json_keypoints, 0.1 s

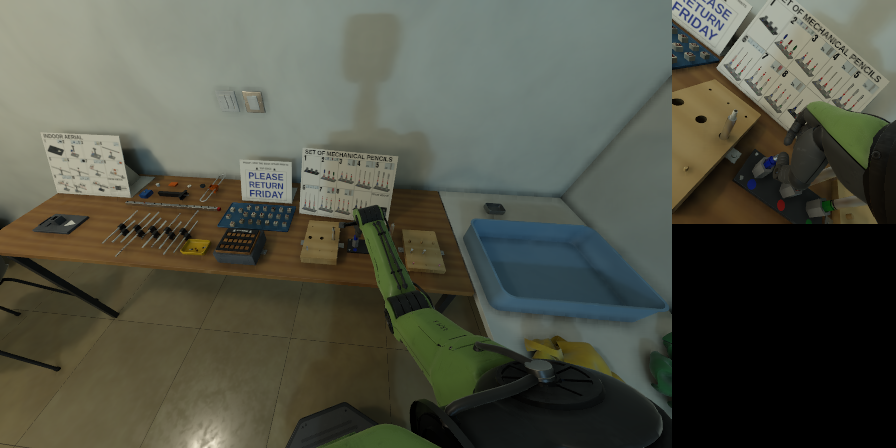R 676 -275 96, 9 -2 -100, 96 -28 9, 5, tips 18 33 106, 18 62 107, 6 43 73, -10 40 65. Base. Head -17 45. Camera 128 -24 737, 67 -20 -71, -29 -96 0
{"arm": {"points": [665.8, -272.6, 215.4, 664.1, -271.4, 94.8, 687.9, -278.3, 96.9], "thumb": [17.7, 32.7, 106.2], "index": [18.1, 61.9, 107.2], "middle": [6.3, 43.3, 72.5], "ring": [-10.0, 40.1, 64.5]}, "base": [0.0, 0.0, 0.000], "head": [-0.293, 0.791]}

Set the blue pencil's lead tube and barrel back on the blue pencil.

{"arm": {"points": [669.4, -264.6, 242.2, 666.8, -263.1, 121.5, 692.5, -270.3, 123.9], "thumb": [17.7, 31.4, 106.8], "index": [18.0, 63.0, 107.9], "middle": [6.3, 43.3, 74.7], "ring": [-10.0, 40.1, 65.7]}}
